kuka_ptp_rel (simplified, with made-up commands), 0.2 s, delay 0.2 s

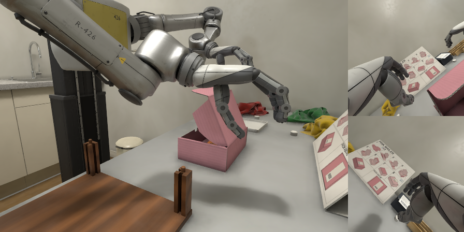R joints 76 62 -108 100 -19 -38 120, 748 -212 935, 50 6 -86, 82 27 50, 57, tips 13 14 134, 25 88 135, 7 87 135, -12 88 132. L joints 88 65 -117 131 -10 -63 123, 619 138 1008, 49 -14 -86, -84 18 -51, 51, tips 13 -17 134, 25 -84 136, 6 -85 135, -11 -85 131. Torso joints 722. Base. Camera 798 -604 1037, -50 83 -24, 86 52 1

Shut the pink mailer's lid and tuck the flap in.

R: PTP_REL {A1 -0.55, A2 -6.31, A3 0.20, A4 -7.81, A5 5.99, A6 -7.03, A7 -0.66}
R: GRIP(57.2)
L: PTP_REL {A1 5.83, A2 -5.78, A3 3.63, A4 -3.78, A5 22.03, A6 2.90, A7 -3.53}
L: GRIP(51.6)
SET_torso({t1 1.7})
